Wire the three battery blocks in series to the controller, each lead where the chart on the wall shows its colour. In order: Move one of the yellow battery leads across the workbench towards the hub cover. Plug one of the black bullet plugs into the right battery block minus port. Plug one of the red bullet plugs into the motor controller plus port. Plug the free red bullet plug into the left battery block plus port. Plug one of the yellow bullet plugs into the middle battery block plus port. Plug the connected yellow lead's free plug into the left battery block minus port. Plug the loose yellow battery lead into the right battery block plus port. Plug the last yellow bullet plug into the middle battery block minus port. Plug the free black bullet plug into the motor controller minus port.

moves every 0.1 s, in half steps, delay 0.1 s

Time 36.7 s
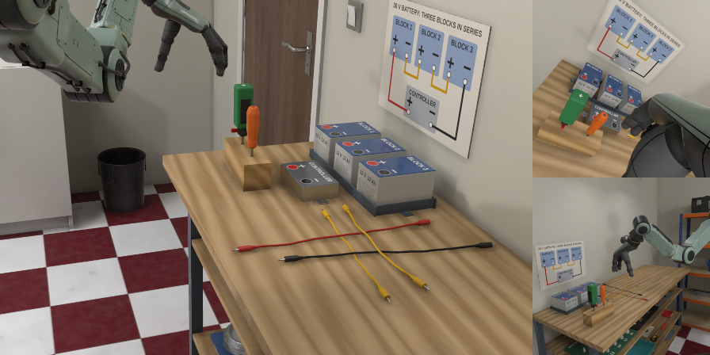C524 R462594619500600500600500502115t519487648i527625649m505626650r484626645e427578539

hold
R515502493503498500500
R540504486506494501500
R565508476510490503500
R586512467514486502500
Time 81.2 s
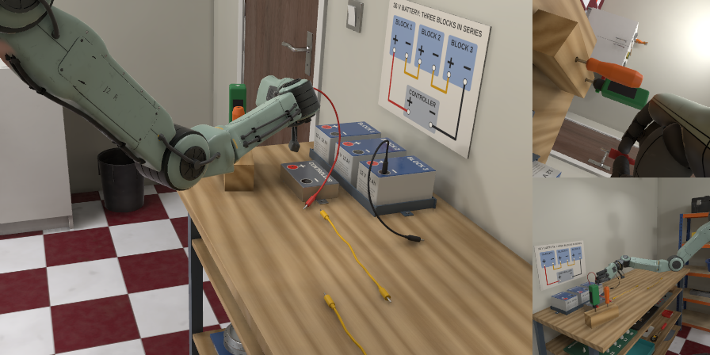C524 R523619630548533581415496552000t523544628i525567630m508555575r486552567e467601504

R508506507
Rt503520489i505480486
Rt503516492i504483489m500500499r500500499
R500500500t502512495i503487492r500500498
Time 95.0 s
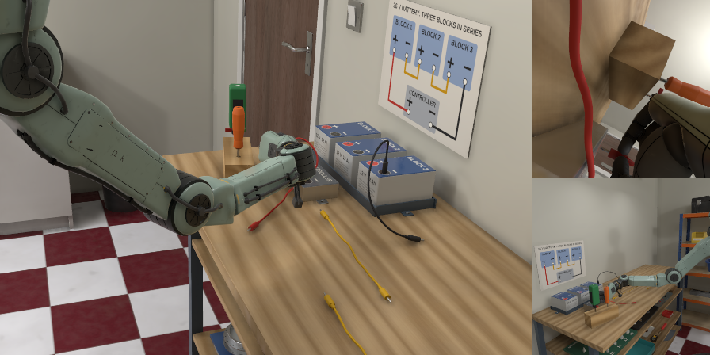C524 R525651633551524583415501552000t523543629i525566631m508555575r486552567e468624506

R500504503
R500504503
hold
R500504500
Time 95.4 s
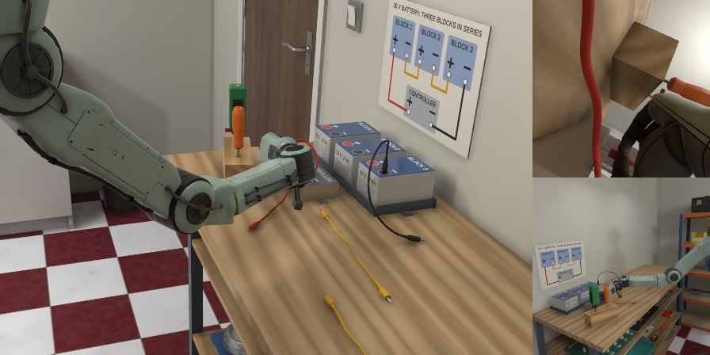C524 R525652633551524583414501552000t522543629i525566631m508555575r486552567e468623506

Rt502510496i503488492r500499500
Rt502513494i503486490
Rt503515493i503484489
Rt503517491i501482486
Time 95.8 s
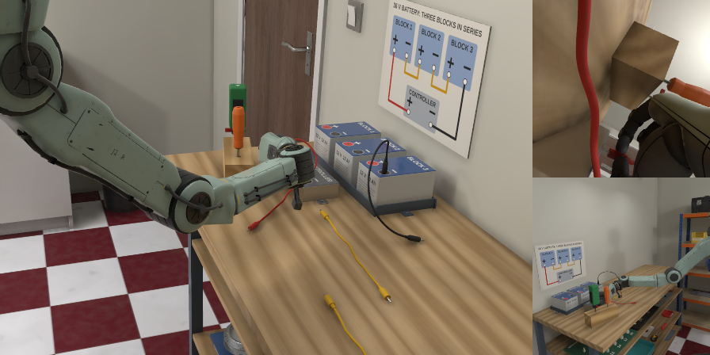C524 R525652633550524583414501552000t523543629i527566631m508555575r486552567e468623506

Rt504519490i503480485
Rt504521488i505479484
R497502500501500502500
R499508498
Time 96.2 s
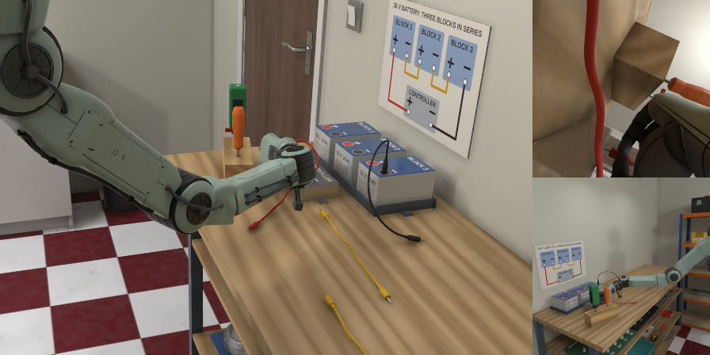C524 R525652633551524583414501552000t523543629i525566631m508555575r486552567e468623506

R499514498
R498520497
R499522498
R498526497
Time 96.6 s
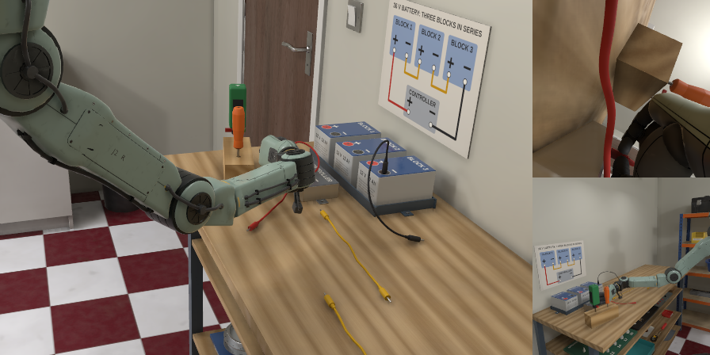C524 R525654633550523583414500552000t522544628i525566631m508555575r486552567e468623506

R498530497
R499530498
Rt504522487i504480486
R499516498
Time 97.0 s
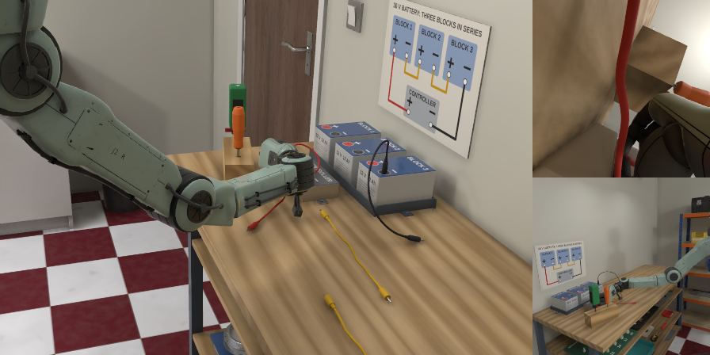C524 R525655633550523583414500552000t521544628i525567631m508555575r486552567e468623506

R497508500
R498502501
R498496501
hold
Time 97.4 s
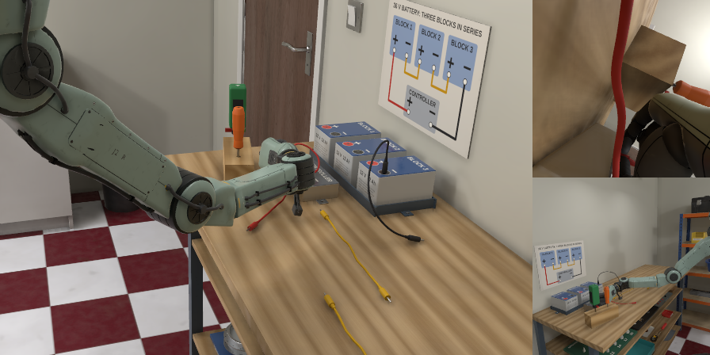C524 R525655633550524583414500552000t521544628i525567631m508555575r486552567e468623506

R498496501
hold
hold
R498500501t502512494i502489494
R498502501t499500500i500499500
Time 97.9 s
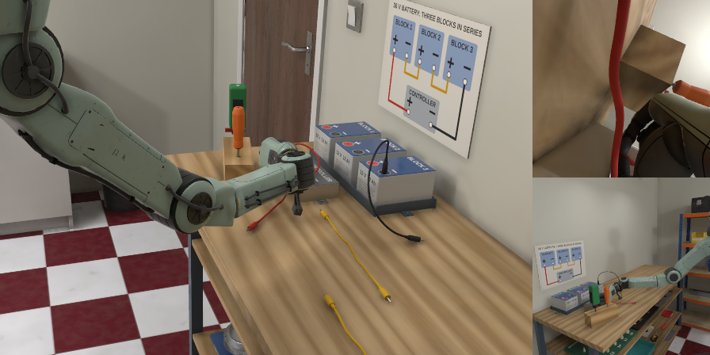C524 R525655633550524583414500552000t522544629i526566631m508555575r486552567e468623506

Rt500499500i499500500
R500502500i499501500
Rt500499500i500501500
R501498502i500502500
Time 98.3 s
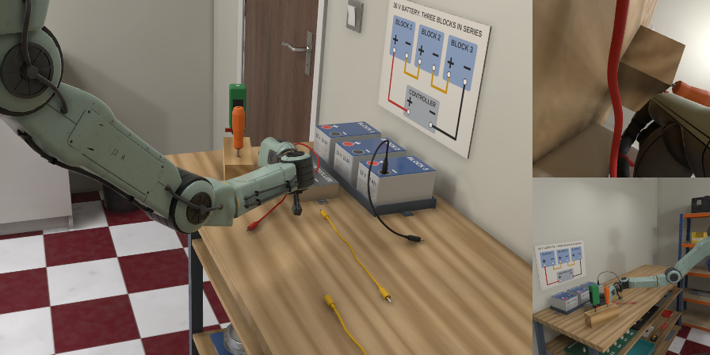C524 R525655633550524583414500552000t522542629i526567631m508555575r486552567e468623506

R500490497t500495500i499506500m500500501r500500501
R499482496t500491500i498511499m500499506r500498506
R497474487t500490499i498510499m500498509r500497508
R496468475t501495500m500498509r500497508
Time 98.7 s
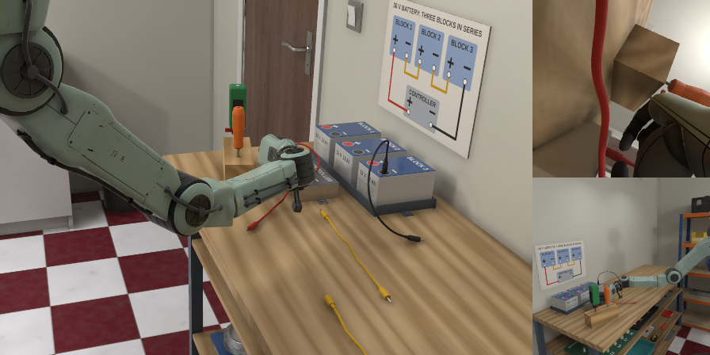C524 R525652632550524583414500552011t522535629i524576631m508554579r487550571e468624505

R495464461t501500500i499502500m499500507r500499506
R492460451m499500505r500500504
R489454450t500501500
R489454457
